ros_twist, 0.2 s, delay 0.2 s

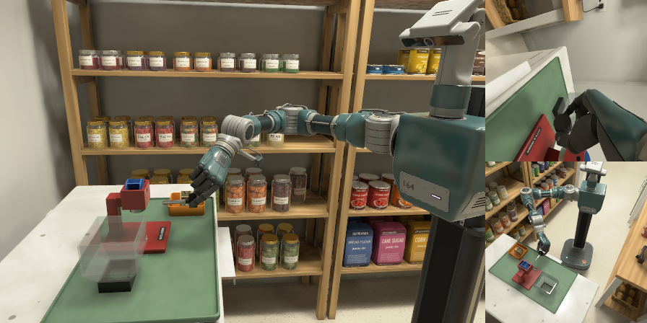R 590 -232 128, 65 -17 -74, 25 97 0, 18, tips 15 24 124, 15 69 125, 6 45 63, -10 42 56, -22 41 51. Base. Camera 776 532 470, -36 -88 -30, -93 37 2

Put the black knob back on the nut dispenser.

twist: {linear: {x: 0.048, y: -0.023, z: 0.013}, angular: {x: -0.02, y: -0.01, z: -0.03}}
gripper: {position: 0.003}
thumb: {thumb_x: 0.000, thumb_y: 0.000, thumb_z: 0.000}
index: {index_x: 0.000, index_y: 0.000, index_z: 0.000}
middle: {middle_x: 0.000, middle_y: 0.000, middle_z: 0.000}
ring: {ring_x: 0.000, ring_y: 0.000, ring_z: 0.000}
little: {little_x: 0.000, little_y: 0.000, little_z: 0.000}
cmd_vel: {linear: {x: 0.000, y: 0.000}, angular: {z: 0.00}}
